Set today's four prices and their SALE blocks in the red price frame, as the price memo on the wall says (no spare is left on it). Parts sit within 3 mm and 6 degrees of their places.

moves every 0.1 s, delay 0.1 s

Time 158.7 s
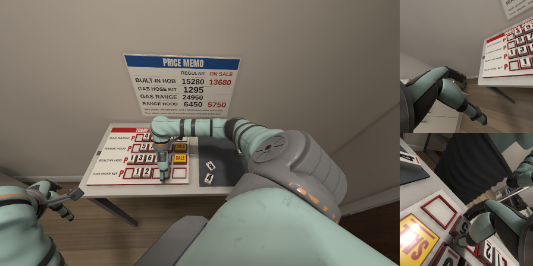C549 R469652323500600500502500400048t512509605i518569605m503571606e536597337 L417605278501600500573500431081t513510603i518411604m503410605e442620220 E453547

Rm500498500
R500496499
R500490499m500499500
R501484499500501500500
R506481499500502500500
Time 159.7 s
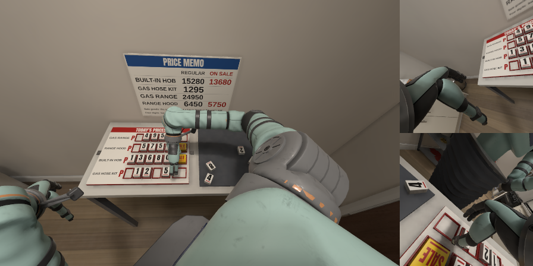C549 R486641326500600501490500401048t512509605i518569605m503570605e557588339 L417604278501600500573500431081t513510603i518411604m503410605e442620221 E453547

R561498509499512500500
R561499509500512499500
R560499509500512499500e552471478
R560499509500512499500e547469475
R561499509500512499500
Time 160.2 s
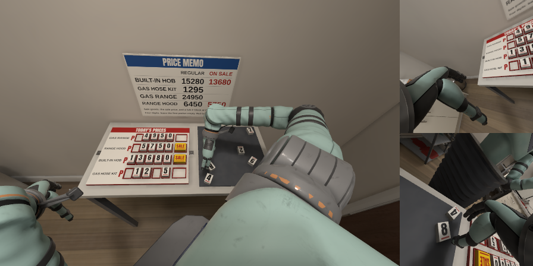C549 R519641332499600500467500406048t512509605i518569605m503570605e587573328 L416604278501600500573500431081t513510603i518411604m503410605e441620221 E453547

R561499509500512499500
R561500509500512499500
R561500509500513499500
R560501508500512499500
R556502507500511499500
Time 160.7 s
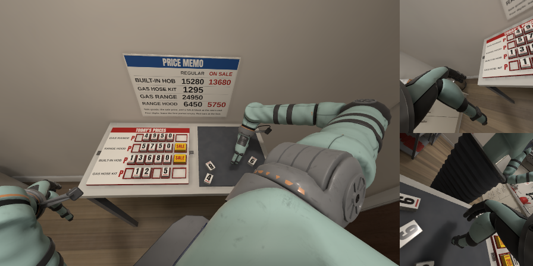C549 R552641338499600500446500416048t512509605i518569605m503570605e603558313 L416605278501600500573500431081t513510603i518411604m503410605e441620221 E453547

R545506506500509499500
R532509504500507499500
R519511501
R509511499500502499500
R503507499
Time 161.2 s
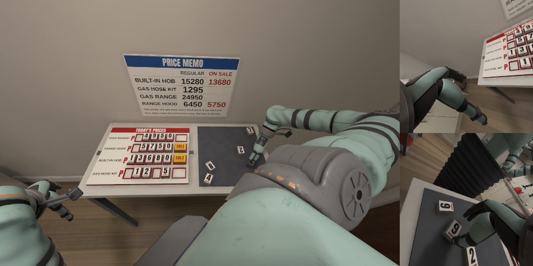C549 R568646340500600500437500422048t512509605i518569605m503570605e606561307 L416604278501600500573500431081t513510603i518411604m503410605e441620220 E453547

R501502499500500500500
R500500499
hold
hold
hold
R499503498
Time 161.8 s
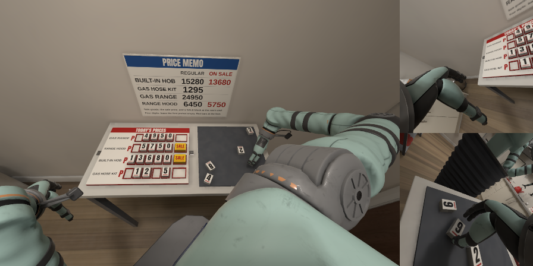C549 R568647341500600500437500422048t512509605i518569605m503570605e606562307 L416604278501600500573500431081t513510603i518411604m503410605e441620220 E453547

R499507498
R499509499
R500509499t500502500i500499500m500498500
R500507499t500503500i500498500m500499500
R500504499t501510499i500493500m500497500
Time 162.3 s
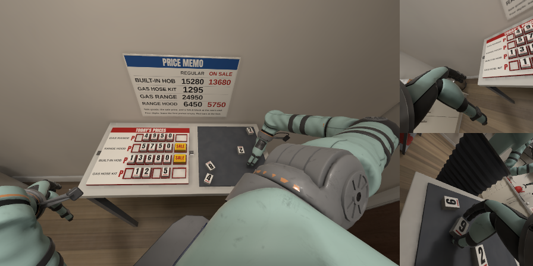C549 R568652340500600500437500422047t512509605i518569605m503569605e605567307 L416604278501600500573500431081t513510603i518411604m503410605e441620220 E453547

Rt500503500i500495500m500496500
Rt500504500i500496500m500495500
Rt500502500m500499500
Rt501514497i500492498m500497499
Rt502525494i499485497m500494499
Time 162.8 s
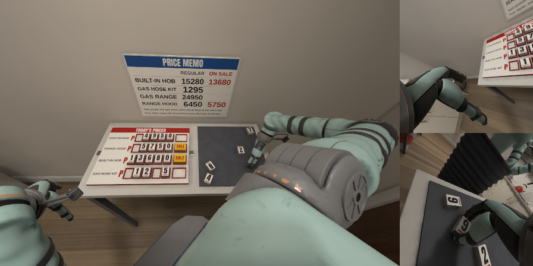C549 R568653340500600500437500422038t513514605i518564605m504565605e605567307 L416604278501600500573500431081t513510603i518411604m503410605e441620221 E453547

R500497499t502525493i499484496m500493498
R500490499t502522494i499484497m500493498
R499482498t502518496i500486498
R494478497500503500500t501515497i500488498m500495499
R486477497500509500500t501512498i500490499m500496500
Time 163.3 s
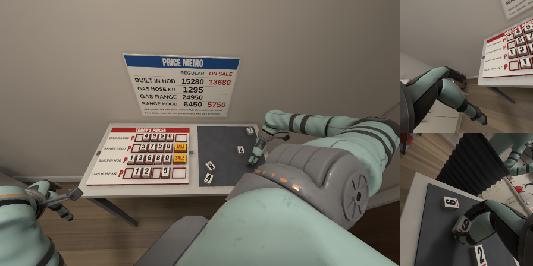C549 R568648340500600500436500423035t513517604i518564605m503564605e606562307 L416604278501600500573500431081t513510603i518411604m503410605e441620220 E453547

R475481495500516500500t501509499i500493499m500498500
R464487493500523500500t500507499i500494499
R452492492500530500500t500505499i500496499m500499499
R444496490500536500500t500504499i500497499
R441498490500538500500e497494508
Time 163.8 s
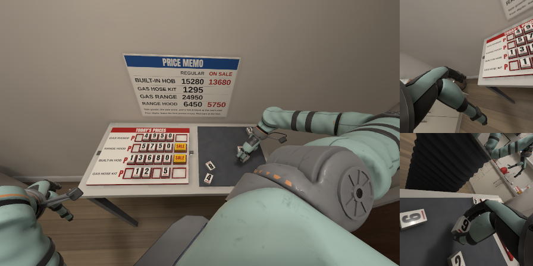C549 R549641337502600500411501455036t513515605i518564605m503565605e608559304 L416604278501600500573500431081t513510603i518411604m503410605e441620221 E453547

R442498491501538501500t501508499i499495499e488481525
R451498492501532501500t501512498i499492499m500497500e481479533
R460497491500524502500t502516497i499490499m500496500e493510512
R464498491500521503500e504544489 Le498500499
R461499491500524502500e501571477
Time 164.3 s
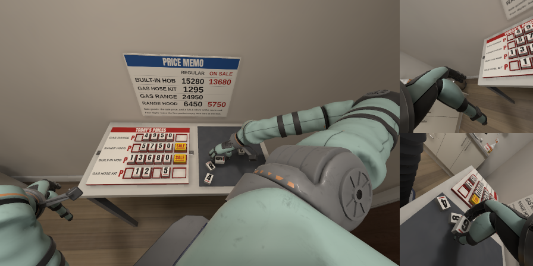C549 R523641333502600499401502512035t513516604i517564605m503565605e604560311 L416604278501600500573499431081t513510603i518411604m503410605e443620221 E453547

R451498490500531500500t501512498i500491498e484595473
R442498491501537500500t501510498i500492498m500497499e459605476
R439498492501539500500t501509499i500493499e436599479
R439498491500539500500t501508499m500498499e417588476
R440498490500538500500e404572468
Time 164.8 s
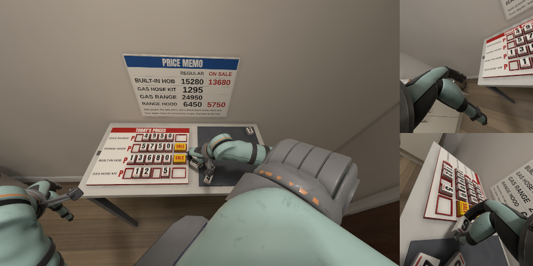C549 R493641329500600499427501569036t513515604i518564605m503564605e577613299 L416604278500600500573500431081t513510603i518411604m503410605e441620221 E453547

R441499489501538500500t500509499e399552463
R443500488501536500500i500494499e405529471
R451502489500531499500e423511484
R462505492500524499500e444501489
R475507495500516500500e465498490
